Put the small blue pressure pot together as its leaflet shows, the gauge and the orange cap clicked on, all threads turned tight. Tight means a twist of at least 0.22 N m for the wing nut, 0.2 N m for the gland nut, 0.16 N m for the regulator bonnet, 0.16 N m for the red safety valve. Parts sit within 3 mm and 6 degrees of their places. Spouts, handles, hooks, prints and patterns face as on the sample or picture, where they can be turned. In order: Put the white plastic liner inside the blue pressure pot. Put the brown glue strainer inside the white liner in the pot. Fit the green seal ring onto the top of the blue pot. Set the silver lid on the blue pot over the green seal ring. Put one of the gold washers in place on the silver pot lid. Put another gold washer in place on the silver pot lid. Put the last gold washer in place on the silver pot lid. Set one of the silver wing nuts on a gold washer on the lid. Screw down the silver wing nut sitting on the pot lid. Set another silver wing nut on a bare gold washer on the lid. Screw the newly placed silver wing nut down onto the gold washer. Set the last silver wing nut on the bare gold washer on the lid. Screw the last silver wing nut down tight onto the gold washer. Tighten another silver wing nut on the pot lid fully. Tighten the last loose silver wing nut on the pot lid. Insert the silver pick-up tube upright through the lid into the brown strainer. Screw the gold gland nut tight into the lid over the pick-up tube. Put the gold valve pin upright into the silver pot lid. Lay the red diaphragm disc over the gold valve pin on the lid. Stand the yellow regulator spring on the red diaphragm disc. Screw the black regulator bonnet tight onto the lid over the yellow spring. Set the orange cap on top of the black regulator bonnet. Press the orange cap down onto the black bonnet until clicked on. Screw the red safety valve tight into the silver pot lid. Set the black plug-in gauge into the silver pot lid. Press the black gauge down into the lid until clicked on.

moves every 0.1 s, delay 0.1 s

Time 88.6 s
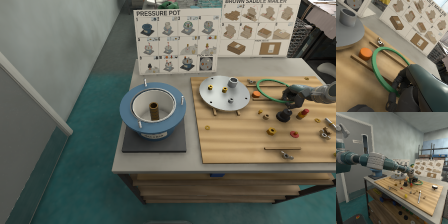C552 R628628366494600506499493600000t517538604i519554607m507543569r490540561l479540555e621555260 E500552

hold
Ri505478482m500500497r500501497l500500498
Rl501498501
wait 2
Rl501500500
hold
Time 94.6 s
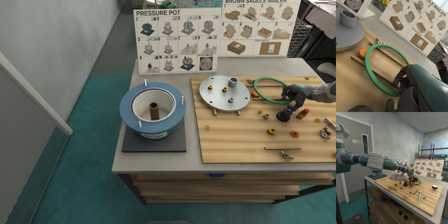C552 R628627366493600506499494600017t516524606i517570608m506543572r491539562l479539558e621555260 E500552

hold
Rr500500502l500500501
hold
Rr499500502
hold
R499498499r500501501
R499493499
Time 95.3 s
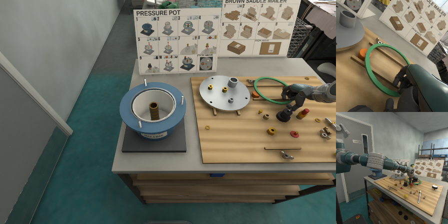C552 R628627366493600506499494600017t517525607i517570608m507543574r490540566l478539560e621555260 E500552

R498487499
R498485498
R499487499
R499492499
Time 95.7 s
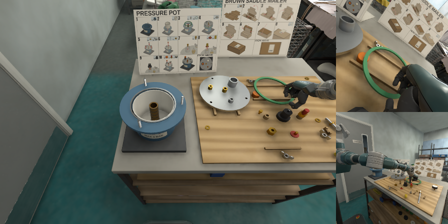C552 R628622366493600506499494600017t517525607i517570608m507543574r490540566l478539560e622554259 E500552

hold
hold
hold
R499497499
R499495499
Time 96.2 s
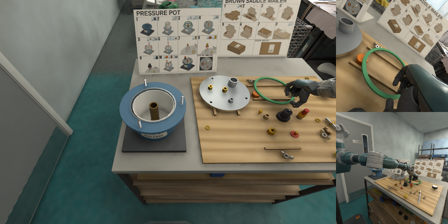C552 R628621366493600506499494600017t517525607i517570608m507543574r490540566l478539560e622553259 E500552

R499495499
hold
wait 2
Rt500499501i499501502m500500501
Rt501494509i499508511m499501512
